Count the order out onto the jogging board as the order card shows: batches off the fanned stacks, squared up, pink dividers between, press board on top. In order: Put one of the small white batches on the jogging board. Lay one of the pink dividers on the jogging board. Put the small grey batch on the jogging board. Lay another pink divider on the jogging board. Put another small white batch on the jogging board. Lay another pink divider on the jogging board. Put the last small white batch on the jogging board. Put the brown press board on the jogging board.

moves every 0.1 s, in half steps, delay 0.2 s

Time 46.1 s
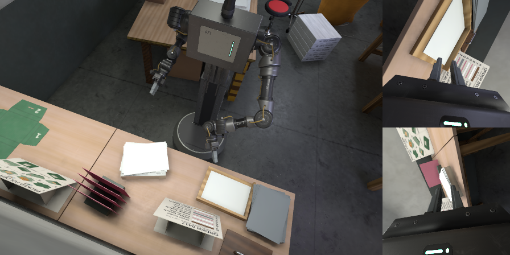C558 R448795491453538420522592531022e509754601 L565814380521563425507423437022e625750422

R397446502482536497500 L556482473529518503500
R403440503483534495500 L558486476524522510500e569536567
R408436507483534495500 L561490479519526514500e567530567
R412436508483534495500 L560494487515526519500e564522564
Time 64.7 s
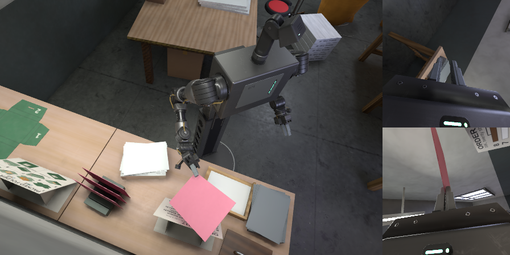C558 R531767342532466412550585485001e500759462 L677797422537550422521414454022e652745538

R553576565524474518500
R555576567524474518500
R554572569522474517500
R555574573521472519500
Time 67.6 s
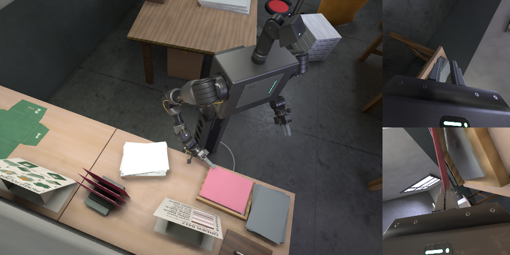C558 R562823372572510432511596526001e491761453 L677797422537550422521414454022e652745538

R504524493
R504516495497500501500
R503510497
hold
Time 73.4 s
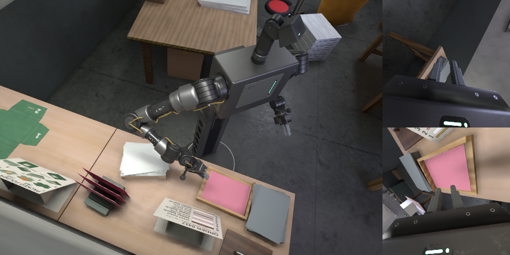C558 R544802351560577478432564537022e449737398 L677797422537550422521414454022e652745538

B533501523
B545501525
B548500524
B541499520
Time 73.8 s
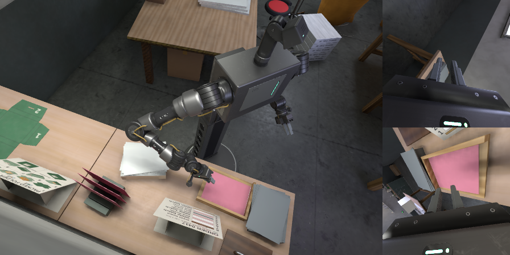C558 R558802339562576483430564531022e459737378 L684796421543550425524413457022e649745533

B526499511
B510499503
B501498508
B498498524
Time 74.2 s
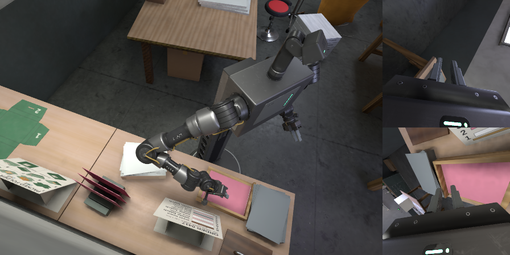C558 R569802327562577486428563529022e469737362 L692797414546550427527414457022e652745526

L500500500 B499498541
R507502492 B500498553
L505502497 B501498563
R504500501 B500498571
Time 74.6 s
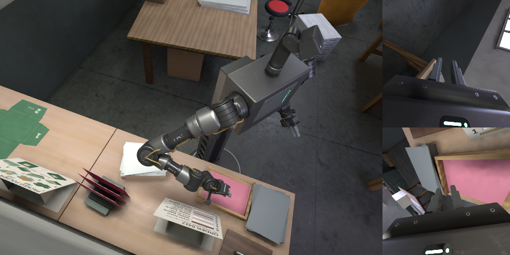C558 R578802326564577492426564522022e475737351 L692797424553550432530414460022e642745531

B499498576
B499499580
B500499582
B500499580
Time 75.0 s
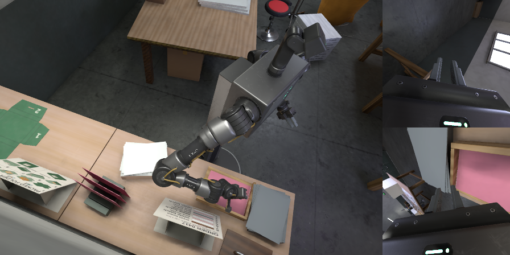C558 R601802326564577505423564505022e495737328 L691796446566550444538413467022e620745540

B500499576
B500499571
B500499562
B499499551
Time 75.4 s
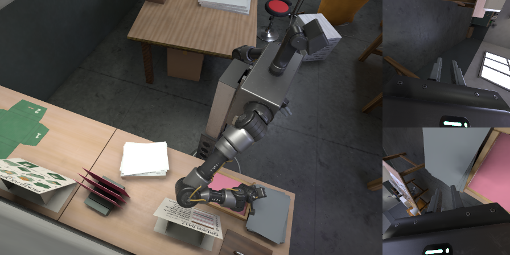C558 R627802331561577521424564487022e520737310 L685797469578550462545414477022e596745544

R498500499 B500499539
L501500498 B500499526
B500499513
R498500499 L503500499
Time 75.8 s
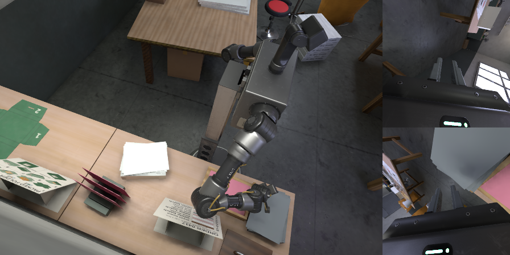C558 R636802335558577526426564480022e535737302 L681797478581550469547413482022e582745543

hold
hold
hold
hold
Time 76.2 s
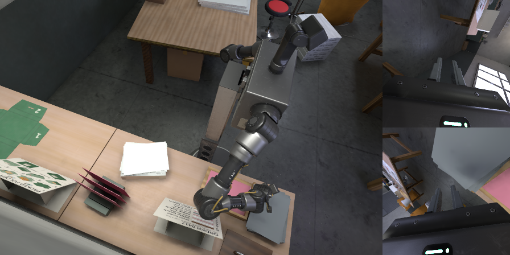C558 R636802335558577527426564479022e535737302 L681797479581550470547414482022e582745543

R497504489504498501500 B500500500
R491510476508496502500
R483518455512492502500
R473526437515488500500
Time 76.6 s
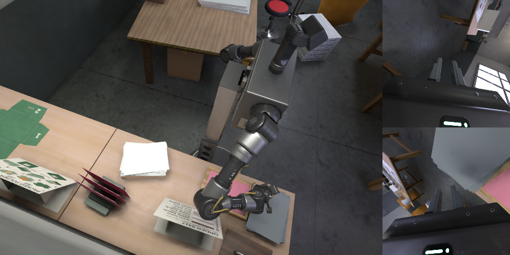C558 R635803333558576529426564480022e536735300 L681797479581550470547414482022e582745543

R467528423513484498500
R462528419510480495500
R460524414505476491500
R453518414502474488500
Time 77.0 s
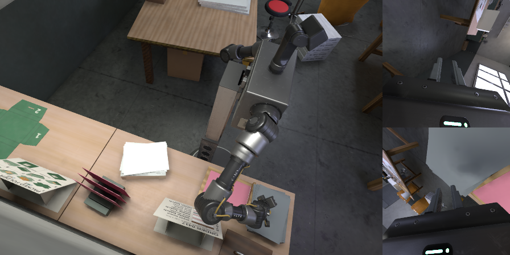C558 R629808319555572542429567478022e536728295 L681797478581550470547414482022e582745543

R442510417499472483500
R429504424498470480500
R419500435498470480500
R413496448500472479500
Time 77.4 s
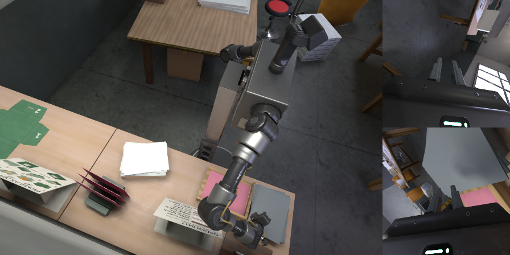C558 R618811302553566552442574465022e539720289 L681797478581550470547414482022e582745543

R409494462504474480500
R416494474503476482500
R436496482502482486500
R457498491503490490500
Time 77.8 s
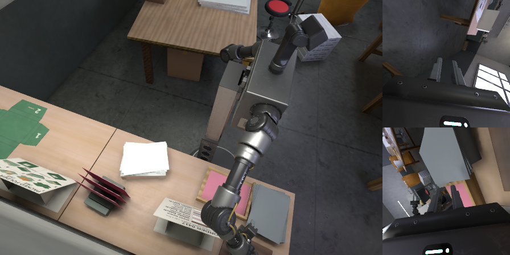C558 R600810293551558563460581457022e543714284 L681797478581550470547413482022e582745543

R480498498
R491498501500498500500
R499500502
hold
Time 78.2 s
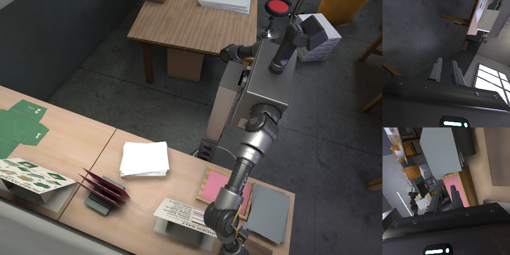C558 R594809292551556566466583456022e544713283 L681797478581550470547414482022e582745543

hold
hold
R501510503503500497500
R503520503508500494500
R505534504511500491500
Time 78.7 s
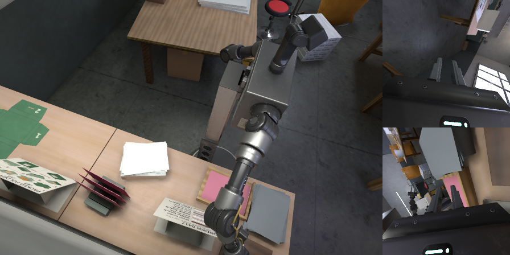C558 R594809292551556566466583456022e545714283 L681797478581550470547414482022e582745543

R507544504514500490500
R507552504516500488500
R507554504516500488500
R507552504514500488500
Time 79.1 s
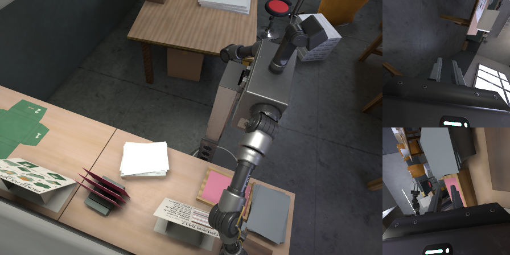C558 R595818293555545571473589465022e555727284 L681796478581550470547414482022e582745543

R505542504511500491500
R507530504508500494500
R517518507505500497500
R526510510
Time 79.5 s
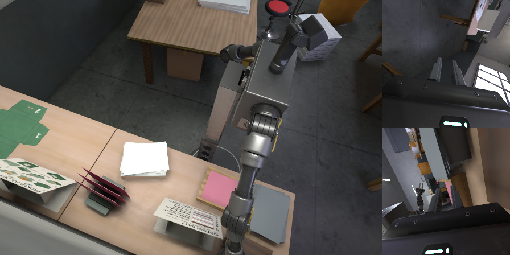C558 R596826293557535574479594472022e567741289 L681797478581550470547414482022e582745543

R525504506
R520500504
R511496504
R504490501
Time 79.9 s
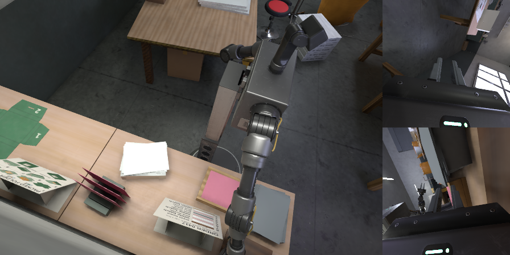C558 R601828294558534575479594473022e570743289 L681797479581550470547414482022e582745543

R497484501
R498478499
R502480501
R508486502
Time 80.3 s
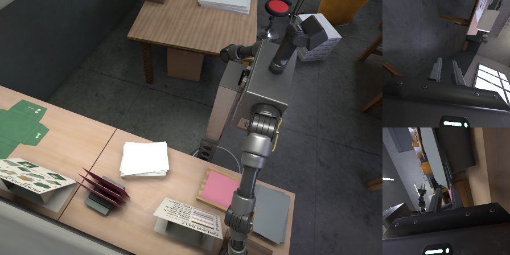C558 R602825295558534574479594473022e567739288 L681797479581550470547414482022e582745543

R515492505
R524496505
R525500506
R521502506
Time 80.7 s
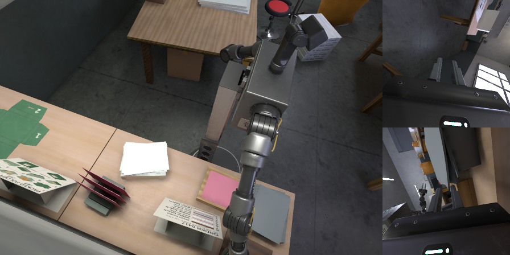C558 R604823295558534574479594473022e566737286 L681797478581550470547414482022e582745543

R511502504
hold
hold
R500500500500500500478
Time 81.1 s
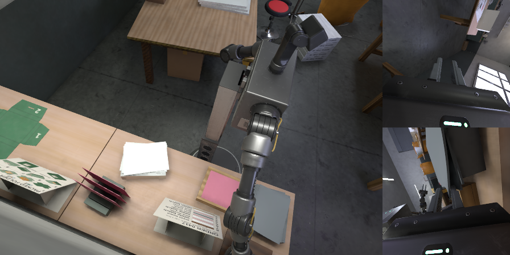C558 R607823296558534575479594473022e567737286 L681797478581550470547414482022e582745543

hold
hold
hold
hold
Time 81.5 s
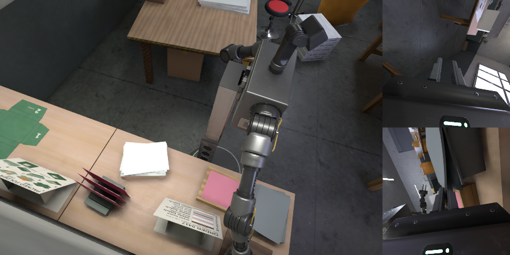C558 R607823296558534574479594473004e567737286 L681797478581550470547414482022e582745543

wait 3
R499494502499500504500
R501486503497500510500
R502474501493500517500e467462486
R504462501490500524500
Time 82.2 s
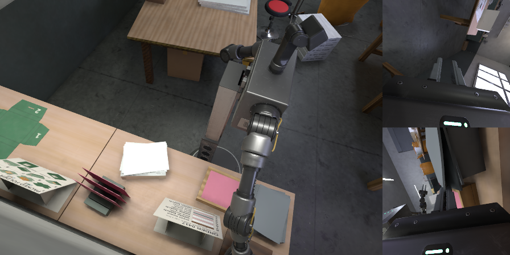C558 R607823296557535574478594473004e565735285 L681797478581550470547414482022e582745543

R506446502489500528500
R509434505491500531500
R515424507491500529500
R522420509494502525500
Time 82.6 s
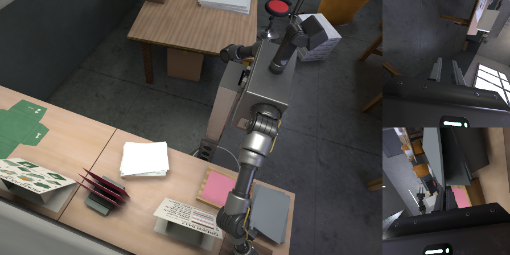C558 R608815297550549571463587467004e553723283 L681797478581550470547414482022e582745543

R529416513498504520500
R535416517499504518500
R540414521500502515500e487450494
R543414522501502511500
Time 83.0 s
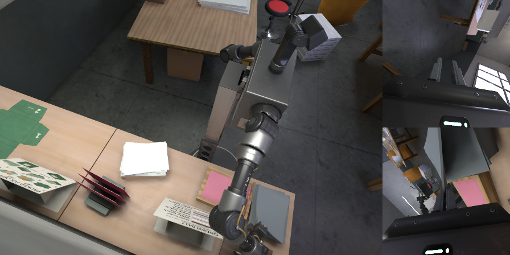C558 R613799299542559568448578465004e547707280 L681797478581550470547413482022e582745543

R547412525501504509500
R549412525501504509500
R552412527502504507500
R554412527503502505500
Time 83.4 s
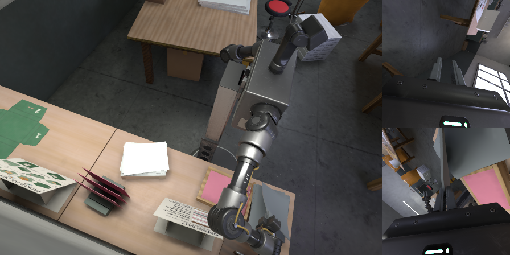C558 R623779304539563567440573466004e545704281 L681797478581550470547413482022e582745543

R554412527503502505500
R554414527
R554414529
R552416529
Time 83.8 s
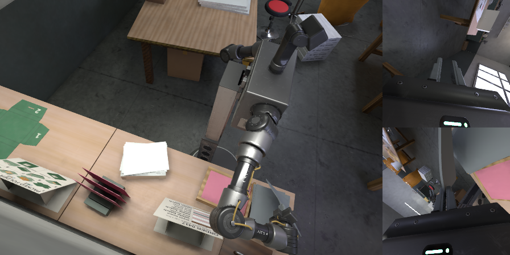C558 R633764309538564567437571467004e548701279 L681797478581550470547414482022e582745543

R545418524501502498500
R533424521504506495500
R514438517505512491500
R491456514506518487500e451562531
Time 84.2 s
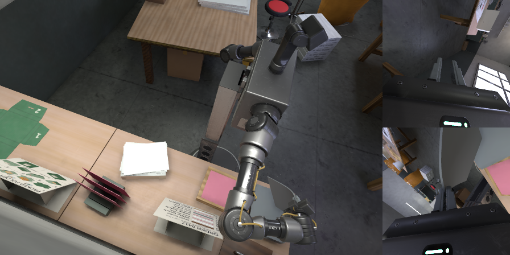C558 R643746314539564567438571468004e552697276 L681797479581550470547414482022e582745543

R465476510506526487500e430592552
R446490511505530489500
R436500512504530493500e416594583
R435506513503528497500e414556582
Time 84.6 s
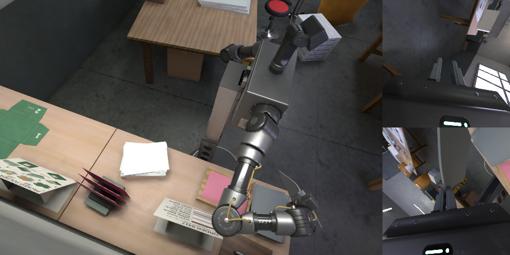C558 R639740316552559562439577479004e540714286 L681797478581550470547414482022e582745543

R448508513503520499500e429526566
R465506512500514500500
R485502508
hold
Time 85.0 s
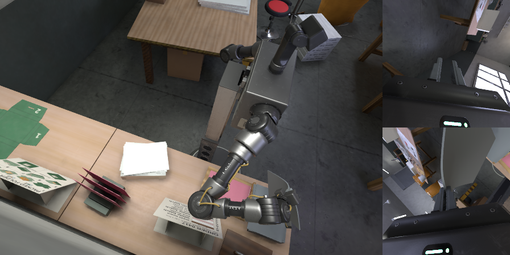C558 R628741319564556553439578490004e526722299 L681797479581550470547413482022e582745543

R503500499503500499500
hold
hold
hold
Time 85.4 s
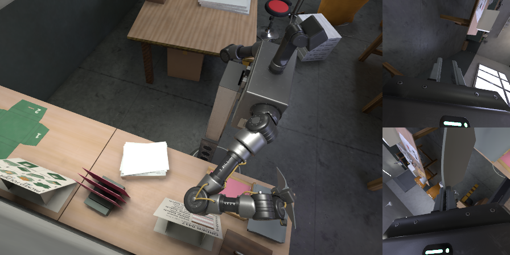C558 R627741319564557551438578491004e525723300 L681797478581550470547414482022e582745543

hold
R500498500
hold
hold
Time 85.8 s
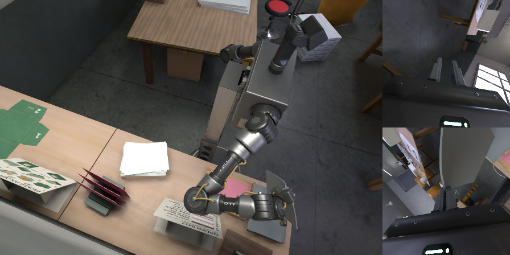C558 R626741320565556551438578491004e525722300 L681797479581550470547414482022e582745543

hold
hold
hold
B500500498
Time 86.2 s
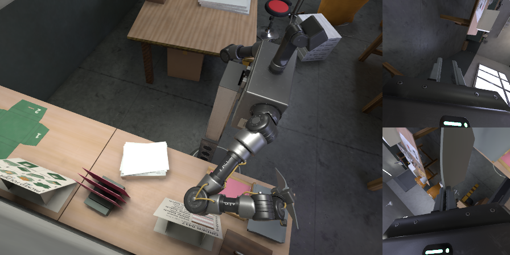C558 R626741319565556551438578491004e525722300 L681797478581550470547414482022e582745543

B499500492
B498500483
R500498500503502499500 B497500472
R496498501 B496500461
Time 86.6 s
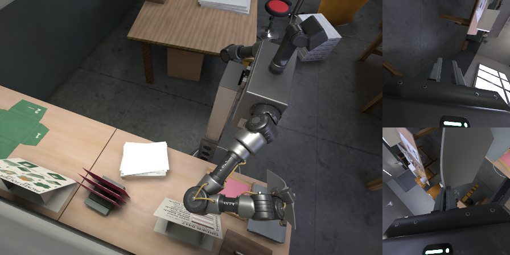C558 R625741319565557551438578492004e522722302 L681797477581550469547414482022e584745543

L500500500 B494500452
B493500444
B493500437
L498500499 B492500430
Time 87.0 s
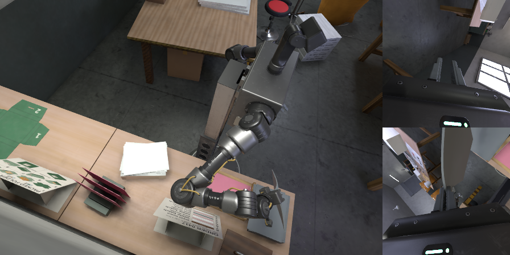C558 R610741317571556543438578500004e504723313 L684797467577550460544414476022e596746544

R500500500 L501500498 B491501424
B491501419
R497498501 B491501416
R499498502500502500500 B490501414
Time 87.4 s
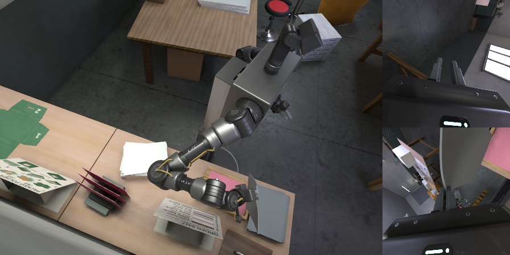C558 R583741317578556528439578513004e478723336 L687797449567550445539414468022e616746542

B490501414
B490501415
B490501416
B491501420
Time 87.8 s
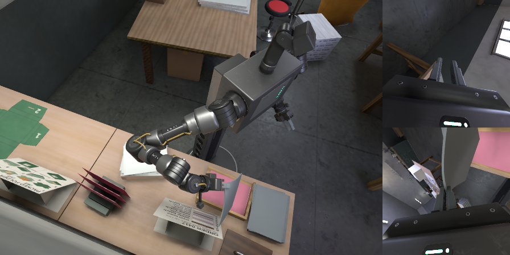C558 R552741324582556507444578527004e455723368 L685797427552550431530414459022e639746535

B492501424
B492501429
B492501435
B493500444
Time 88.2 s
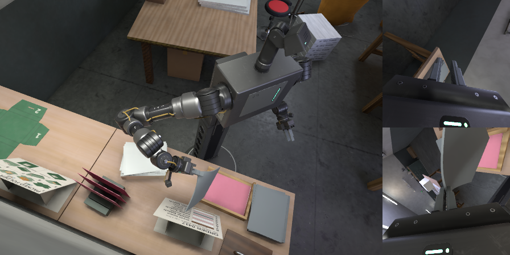C558 R526741337582556489452578539004e441723401 L678797408535550421520414454022e657746523

B494500452
B496500460
R503500497 L502500501 B497500469
B498500481
